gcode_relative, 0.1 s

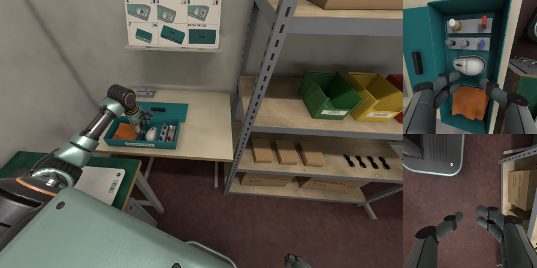R 221 -260 774, 18 -5 -98, 97 17 16, 24, tips 0 -21 146, 12 20 146, -12 20 147. L 511 490 913, 25 8 -97, -92 -29 -26, 34, tips 0 26 146, 12 -25 147, -12 -25 147. Base. Head 22 50. Camera 122 30 1491, 60 24 -77, 37 -93 0

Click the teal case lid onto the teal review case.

T1 G91 G1 X-1.6 Y-0.6 Z0.2 A0.1 B-0.2 C0.0 S24.3
T2 G91 G1 X-1.8 Y-0.7 Z1.4 A0.1 B-0.2 C0.0 S33.8
M100 (base) 14.6 5.5 0.1
